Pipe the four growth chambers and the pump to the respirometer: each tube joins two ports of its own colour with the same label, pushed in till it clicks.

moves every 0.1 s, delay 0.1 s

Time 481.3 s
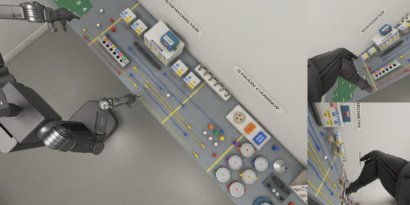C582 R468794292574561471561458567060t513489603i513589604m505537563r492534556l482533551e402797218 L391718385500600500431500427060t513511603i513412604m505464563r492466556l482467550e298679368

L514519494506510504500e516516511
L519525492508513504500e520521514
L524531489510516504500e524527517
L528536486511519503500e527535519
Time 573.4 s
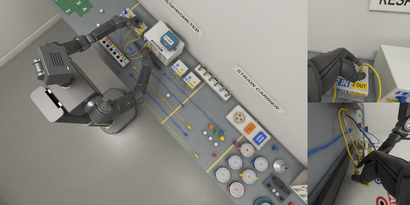C582 R487843404542570558432482571012t513522605i513557606m505537561r492534555l482533548e468788296 L473820446564573477466500406013t512479604i513444605m506463562r491466556l482467550e374788392

Rl500500502
Rt500505500i500493500 Lt500495500i500504500
hold
R499498499t499505500i500493500 Li500504500
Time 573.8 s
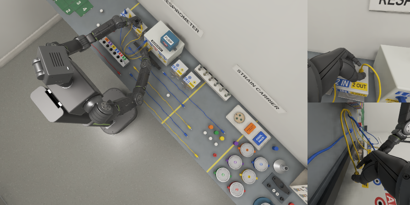C582 R486843403544567560432481571010t513523605i513556606m505537562r492534555l482533550e467790294 L473820446564573477466500406011t513478604i513444605m506463562r491466556l482467550e374788392

Rt500505500i501493500 Lt500496500i500504500
Rt500504500i501493500 L499499499t500496500i500504500
Rt500505500i501493499 Lt500496500i500504500
Rt500502500 Lt500496500i501504500
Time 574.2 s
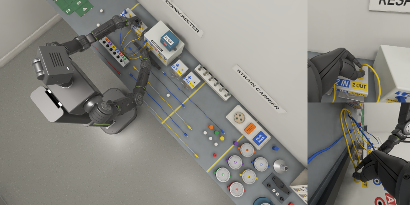C582 R486843403544567560432481571000t513529605i514547606m505537562r492534555l482533550e467790294 L473819446564573477466500406003t513472604i513450605m506463562r491466556l482467550e374788392

Rt500506498i501491497m500500499l501500499 Lt500496500i501504500
Rt501512496i502487495m500500497r500500497l501500498 Lt500501500i501504500
Lt500498499i500502499
Rm500500497l501500498 Lt501492497i501506497m500500498r500500498l500500499
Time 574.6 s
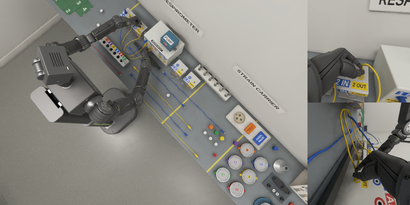C582 R486843403544567560432481571000t513530605i514544606m505537560r492534554l482533549e467790295 L473819447564573477466500406000t513470605i514453606m506463562r491466556l482467550e374788392

Rm500500497r500500498l500500498 Lt501489497i501507497m500500497l501500498
R500498499r500500498l500500498 L500500498i501508497r500500497
R502498500 L499502498m500500497l501500498
R504498503m500500497r500500498l500500498 L499505498r500500498l500500498
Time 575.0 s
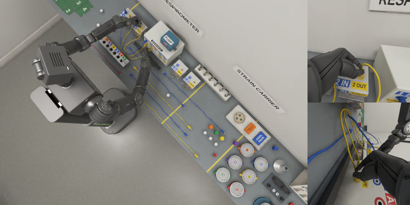C582 R486843403544567560432481571000t513530605i514544606m505537557r492534552l482533547e467790295 L473819446564573477466500406000t513468604i514453605m506463560r492466554l482467548e374788392

R507497505 L499509499m500500497r500500498l500500498
R508497506 L499511499
Rm500500498r500501498l500501498 Lm500500497r500500498l500500498
hold
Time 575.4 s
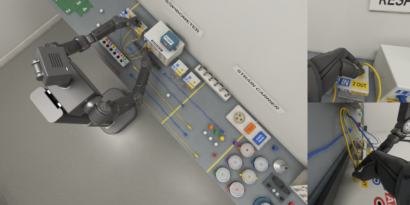C582 R487842404544567560432481571000t515530605i514544606m505537555r492534550l482533545e467789296 L473820446565573477466501406000t514468604i514453605m506463557r492466551l482467546e375788392

Lm500500498r500500498l500499498
hold
Rm500501499r499501499l500501500 Lm500499498r500499498
hold
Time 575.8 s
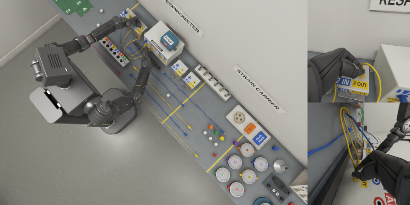C582 R487842404544567560432481571000t516529605i514544606m505537553r492534548l482534543e467789297 L473820446565572477466501406000t515468604i514454605m506463554r492466549l482466544e375788392

R505500503 L502510499
R504500502 L502512500
R503500501 L502513500
L502514499
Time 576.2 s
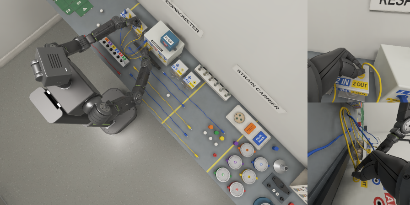C582 R487842404544567560432481571000t516529605i514544606m505538552r491535547l482535543e467789297 L473821446565572478466501406000t515468604i514454605m506462553r492465548l482466544e375787392

L502513499
hold
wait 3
L499512498
hold
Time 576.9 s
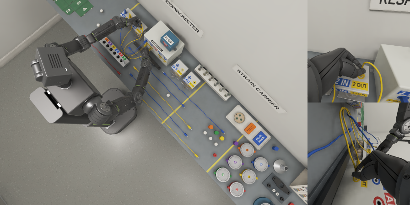C582 R487842404544567560432481571000t515529605i514544606m505538552r491535547l482535543e467789297 L473821447565572478466501406000t517469605i514454605m506462553r492465548l482466544e375787392

L499512497
L500512496
hold
L502509497
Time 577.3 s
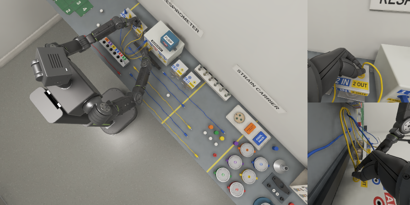C582 R487842404544567560432481571000t515529605i514544606m505538552r491535547l482535543e467789297 L473822446565572478466501406000t516469605i514454605m506462553r492465548l482466544e375788392

L503509497
L503509498
L503509499
L502509499
L501509498
hold
L501509498
hold
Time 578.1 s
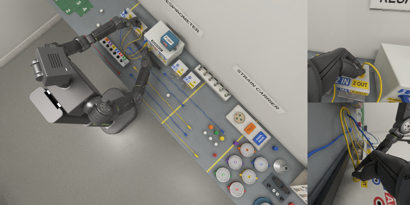C582 R487842404544567560432481571000t515529605i514544606m505538552r491535547l482535543e467789297 L473822447565572478466501406000t516469605i514455604m506462553r492465548l482466544e375788392

hold
R507500504 L501504498
R510500507 L501500498
R511500507 L501499498
R511499507
hold
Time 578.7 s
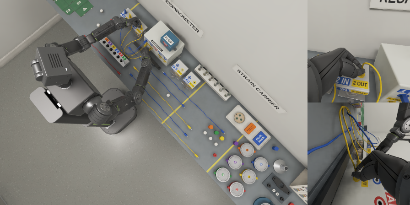C582 R488843405543568560432481571000t516529605i514543605m505538552r491535547l482535543e466788298 L473821446564573477466500406000t515468605i514453605m506462553r492465548l482466544e375788392

R508499503
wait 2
L502500499
Lr500499499l500500499
L502499499t499497498i501505498m500500502r500500501l500500501
L502498499t499505500i500497500m500501503r500501505l501502502
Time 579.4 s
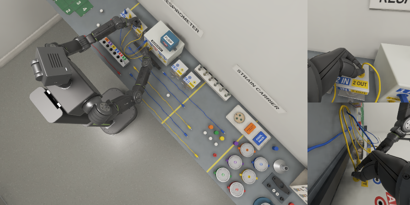C582 R488843405543568560432481571000t516529605i514543605m505538552r491535547l482535543e466788299 L473821446564573477466500406000t514467604i513452605m506462553r492465548l482466543e375788392

Lt499510500i499492500m500501508r500501504l500501504
L501498499t499511501i499492500m500501504
Lt499507500r500500502l500500502
Lt500503500m499500502
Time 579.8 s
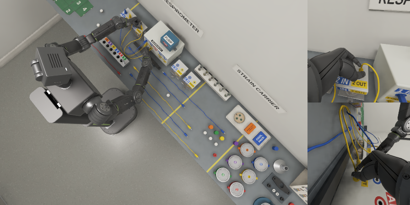C582 R488843405543568560432481571000t516529605i514543605m505538552r491535547l482535543e466788299 L473820446564573477466500406010t513477604i513445605m506463559r492466552l482467547e375788392

Lr500500502l500500501
Lm500500502r500500502l500500501
Lm500500502l500500501
Ll501500501
Lr500500501l501500501
hold
L503502501l500500501
L504503502
hold
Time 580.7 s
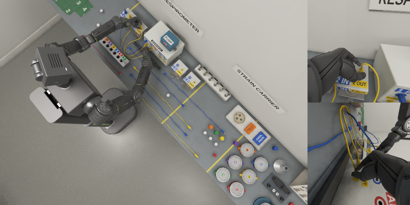C582 R488843405543568560432481571000t516529605i514543605m505538552r491535547l482535543e466788299 L473820446564573477466500406013t513478604i512443605m505464562r492466555l482467550e375788392

hold
hold
hold
R504499500
R500499497t497512496r500501499e505500494
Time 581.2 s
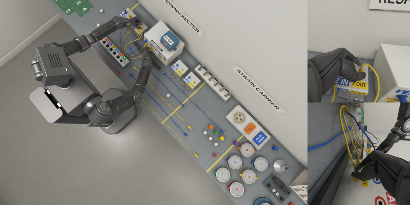C582 R488843405543568560432481571000t516529605i514543605m505538552r491535547l482535543e466788299 L473821446564573477466500406013t513478604i512443605m505464562r492466556l482467550e376787392

R499499496t497507497i501495498m500499502r500500501l500500501e506500492
R498499495t497499499i500505500m500498506r500499503l501498503
R498499495t497493500i499512500m500500507r500499505l501498506
R498498495t497492500i498512500m500500508r500499504 L498497498
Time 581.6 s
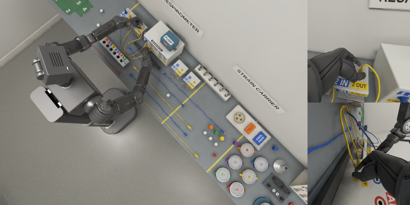C582 R488843405544567559432481571000t515529604i514545606m505537555r491535549l482534544e468788297 L474821447564573477466500406013t513478604i512443605m505464562r492466556l482467550e376787392

R496495493i499510500m500500505 L496494499501501500500
R496490489t500498500i500504500r500500502 L494489500
R498482483500502501500i500501500l500500501 L493482501504501500500
R502474476499503502500r500500502 L493476501507502500500
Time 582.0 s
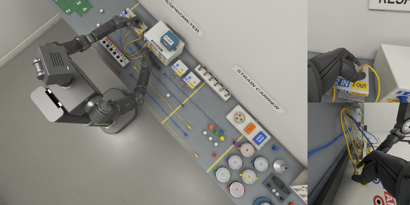C582 R487842403544567560432481571012t512522604i513557606m505537563r491534553l482533549e469789294 L473820447564573477466500406013t513478604i512443605m505464562r492466556l482467550e374788392

R512464468499507503500 L495472499513503500500
R524456463498510504500i500499500 L497470496518504501500
R536453460498514505500 L499473492522504502500e490502499
R543453460497517505500 L499478488525504503500
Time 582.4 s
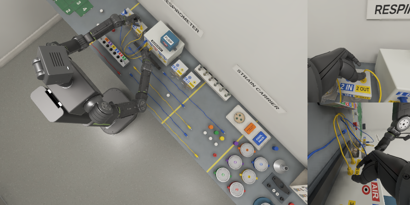C582 R490833395545569556437480575012t513522605i513557606m505536563r491534555l482533550e473790282 L471813447563576484463511408013t513478604i512443605m505464562r492466556l482467550e371788393

R546457461497519504500 L496486483526504505500
R545462463496520503500 L492493479526504507500
R542469464495522503500 L486500475525503509500
R538475465494524502500e490507492 L479507471524501510500
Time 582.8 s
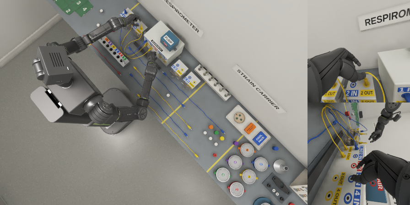C582 R503819383551573545452480586012t513522605i513556606m505536563r491534555l482533550e474791272 L470807444559581502458533415013t513478604i512443605m505464562r492466556l482467550e367790390

R533483466494526501500e484510498 L473515467523500512500
R529489468494526500500e481512502 L468520466521499514500
R525496470493527499500e479512506 L466525466519498516500
R522502472493527498500 L465527468517497518500
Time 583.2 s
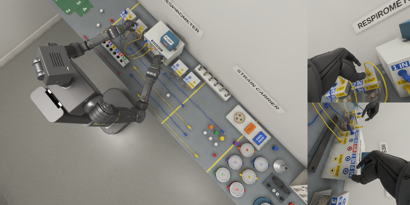C582 R515813372559576527476485596012t513522605i513556606m505536563r491534555l482533550e470793270 L463811435549584523452547426013t513478604i512443605m505464562r492466556l482467550e360796381

R519507474493526498500 L468529472515497519500
R517510476493525498500 L471528476513496519500
R513510481495520498500 L478523483509497517500
R509510487496515498500 L485517488506497513500
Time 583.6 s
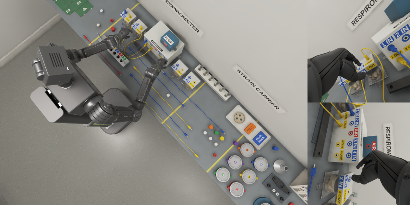C582 R522814363564577504503492600012t513522605i513556606m505536563r491534555l482533550e464797272 L452820427531587539445549433013t513478604i512443605m505464562r492466556l482467550e354799372

L491510493
R502503496498505499500 L495505497502499504500
R500501498
hold
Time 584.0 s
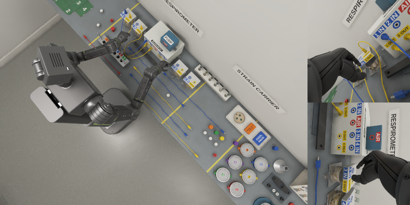C582 R524816359565575493516495599012t513522605i513556606m505536563r491534555l482533550e461798274 L448824424520588544441547434013t513478604i512443605m505464562r492466556l482467550e353800368

hold
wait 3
L499498499
L498498498
hold
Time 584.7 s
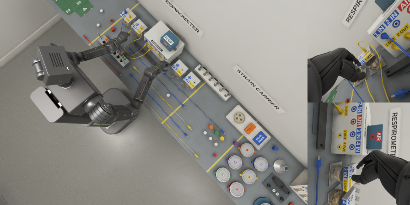C582 R524817359565575492517496598012t513522605i513556606m505536563r491534555l482533550e460798275 L448824424520588544441547434013t513478604i512443605m505464562r492466556l482467550e353800368

hold
hold
hold
B500499500
B500495500
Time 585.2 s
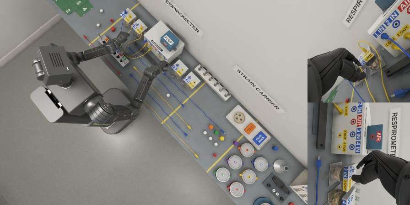C582 R524817359565575492517496598012t513522605i513556606m505536563r491534555l482533550e460798275 L448824424520587544441547434013t513478604i512443605m505464562r492466556l482467550e352800368

L499499499 B500487501
B500477501
B500467501
B501459502
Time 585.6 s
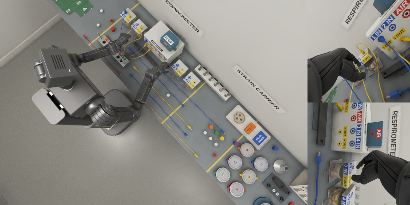C582 R528816355566575492517496598012t513522605i513556606m505536563r491534555l482533550e464798271 L451824419520588544441547434013t513478604i512443605m505464562r492466556l482467550e355800364

B501452502
B501446502
B500441502
B500437503
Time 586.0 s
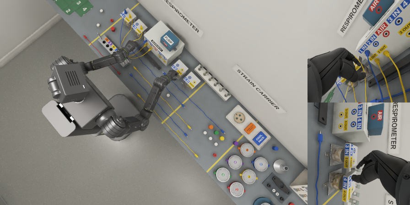C582 R543817340565575492516496599012t513522605i513556606m505536563r491534555l482533550e477798257 L465824404519588544442547433013t513478604i512443605m505464562r492466556l482467550e368800350

B500434503
B501432503
B501431503
B501432503
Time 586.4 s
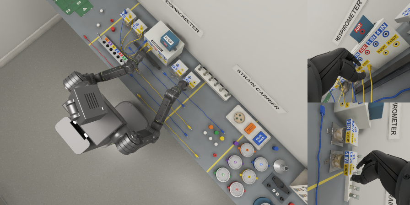C582 R561816320565575493515496599012t513522605i513556606m505536563r491534555l482533550e496798237 L483824384519587545442547433013t513478604i512443605m505464562r492466556l482467550e386800329

B500435503
B500439503
B500443502
B501449502
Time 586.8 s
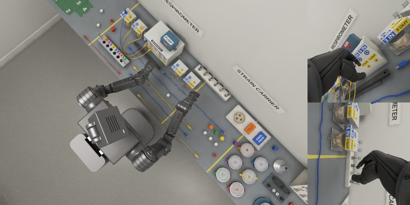C582 R579817302565575494515496599012t513522605i513556606m505536563r491534555l482533550e515798218 L501824364518587545443547433013t513478604i512443605m505464562r492466556l482467550e404800309

B501456502
B501464502
B500473501
B500482501
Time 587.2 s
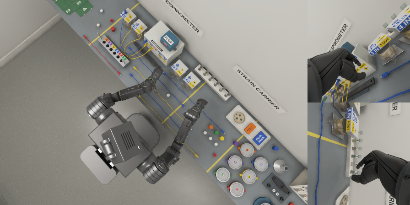C582 R591817290565575494514496599012t513522605i513556606m505536563r491534555l482533550e529798205 L513824352518587545443547432013t513478604i512443605m505464562r492466556l482467550e417800295

B500491500
hold
hold
hold
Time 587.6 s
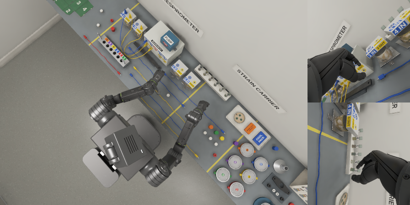C582 R593817287565575494514496599012t513522605i513556606m505536563r491534555l482533550e532798201 L514824349518587545443547432013t513478604i512443605m505464562r492466556l482467550e421800291

hold
hold
R503498496500503500500 L498499496502499503500
R507497493499506499500 L496500494504498506500
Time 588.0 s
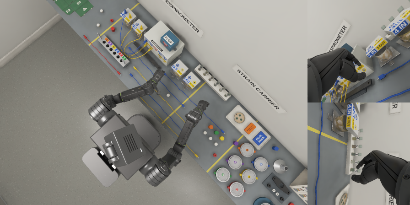C582 R593817287566575494514496599012t513522605i513556606m505536563r491534555l482533550e532798201 L514824350518587545443547432013t513478604i512443605m505464562r492466556l482467550e421800291

R513499489498512498500e503498505 L494503489506497511500
R519503484497517498500e506497504 L492507485509497515500
R523509480497520497500e505497506 L491513482510497518500
R525514478496522497500e507496506 L490520482510497520500
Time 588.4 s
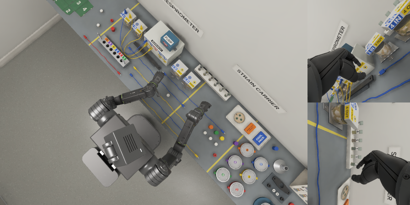C582 R598817284565574484526498596012t513522605i513556606m505536563r491534555l482533550e532798202 L512825347507586551440544434013t513478604i512443605m505464562r492466556l482467550e422801289

R525520477496522497500e508496506 L493526485509497522500
R525525477497522497500e506496508 L498529491506498523500
R524529477497521497500e506496508 L506528503503498523500
R522532477497520497500e509495507 L515524513499498523500
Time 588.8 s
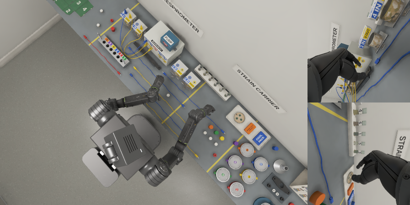C582 R606823276561571466548500588012t513522605i513556606m505536563r491534555l482533550e535796204 L510833343486580558432535435013t513478604i512443605m505464562r492466556l482467550e425802286

R521534477498518496500e509494507 L524518524496497523500
R519536478498516497500 L531514531494497523500
R517539479498514497500 L534514534493497521500
R514542482499512498500 L532517533492497518500
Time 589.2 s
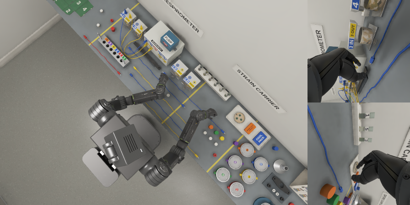C582 R612834269556569453564500577012t513522605i513556606m505536563r491534555l482533550e537795206 L516840350464576555428515432013t513478604i512443605m505464562r492466556l482467550e440801290

R509537487499509498500 L524518525494498512500
R505529492 L514516515496499507500
R501517496 L506511507
hold
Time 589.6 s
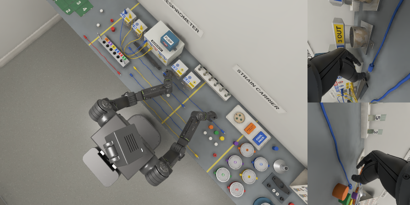C582 R616845265552567447571500570012t513522605i513556606m505536563r491534555l482533550e537794210 L524845358452573549428501430013t513478604i512443605m505464562r492466556l482467550e457794296

hold
hold
R499500500
hold
hold
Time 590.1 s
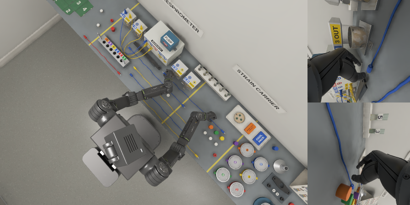C582 R615847265552567447572500570012t513522605i513556606m505536563r491534555l482533550e537793211 L524846358452573549428500430013t513478604i512443605m505464562r492466556l482467550e459793296

L498505500
L498511500500499500500
L498517500
L499519500
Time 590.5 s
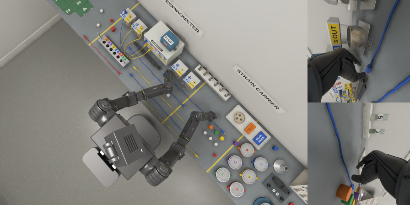C582 R615847265552567447572500570012t513522605i513556606m505536563r491534555l482533550e537793211 L524848358452573549429500430013t513478604i512443605m505464562r492466556l482467550e460793296

L499517500499500500500
L499513500
hold
L499503499500500500500
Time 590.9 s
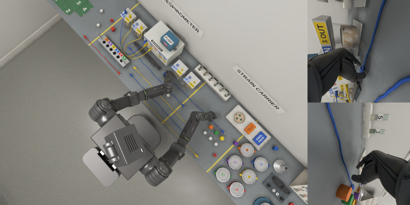C582 R615847265552567447572500570012t513522605i513556606m505536563r491534555l482533550e537793211 L524853359452573548429500430013t513478604i512443605m505464562r492466556l482467550e462792296

hold
Lt501498500i501503500
Lt501496500i501505500
hold
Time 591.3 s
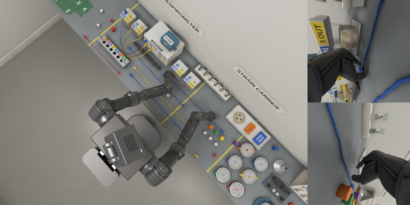C582 R615847265552567447572500570012t513522605i513556606m505536563r491534555l482533550e537793211 L524854359452573549429500430012t512478604i512443605m505464562r492466556l482467550e463791296

Lt501496500i501506500
Lt501496500i501507499
Li501508499
Lt500496500i501509499
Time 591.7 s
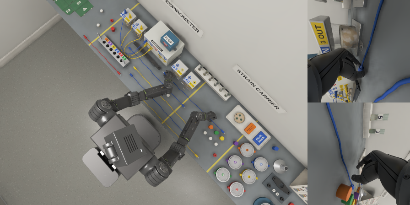C582 R615847265552567447572500570012t513522605i513556606m505536563r491534555l482533550e537793212 L524854359452573549429500430006t512473604i512446606m505464562r492466556l482467550e463791296

Lt500496500i501506499
Lt500497499i501507498
Lt501493497i502511496m500500498r500500498l500500498
Lt502489496i503515495m500500497
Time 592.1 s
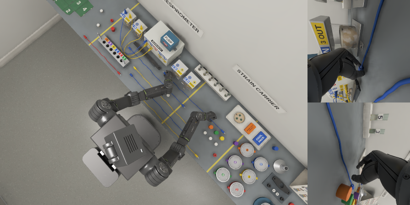C582 R615847265552567447572500570012t513522605i513556606m505536563r491534555l482533550e537793212 L524854359452573549429500430005t512472605i513447606m505463562r492466555l482467550e463791296

Lr500500497l501500498
L497500500m500500497l501499498
L496490501t501490497r500500498
L493480503m500500497r500500498l500500498
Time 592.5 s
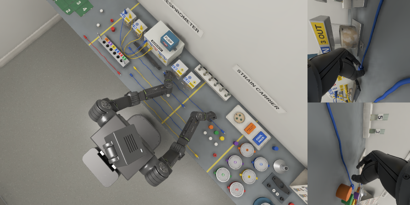C582 R615847265552567447572500570012t513522605i513556606m505536563r491534555l482533550e537793211 L524853359452573549429500430003t513471604i513449606m505463559r492466552l483466547e463791296

L489473507t500491497i501510496r500500498l500500498
L483474511t500494498i500506498m500500497r500500498
L478478515t500493498i500507498r500500498l500500498
L474482519t500491498i501508498m500500498r500499498l500499498
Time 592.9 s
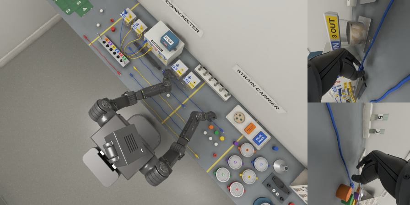C582 R615847265552567447572500570012t513522605i513556606m505536563r491534555l482533550e537793211 L521847361452573548429500430004t513472604i513449605m505463556r492466550l482466545e458794297

L471485522t500495499i501505499m500499499l500499499
L469487523r499499500
L468488524m500500501l500500501
L469490523
